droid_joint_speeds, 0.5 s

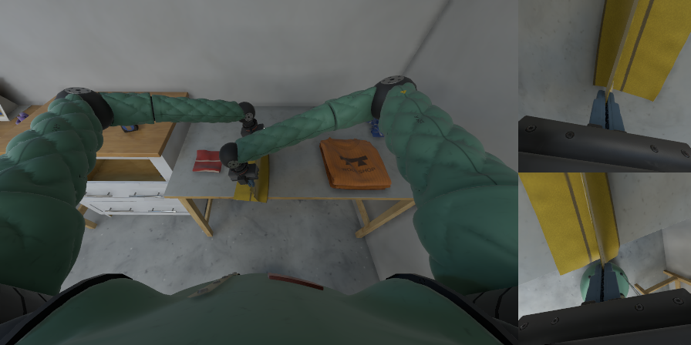R joints 85 18 -112 116 74 -89 107, 553 34 915, 6 -29 -96, -10 -96 28, 2. L joints 82 30 -104 94 88 -57 -122, 792 1 913, 2 -29 -96, 10 95 -29, 2. Torso joints 802. Base. Head 0 53. Camera 141 1 1552, 60 0 -80, 0 -100 0

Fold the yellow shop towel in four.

[-0.08, -0.35, -0.11, -0.36, 0.17, -0.28, -0.02, 1.00, -0.27, 0.21, 0.19, -0.07, 0.30, 0.28, -0.50, 1.00, 0.003, 0.000, 0.000, 0.000, 0.00, 0.00]
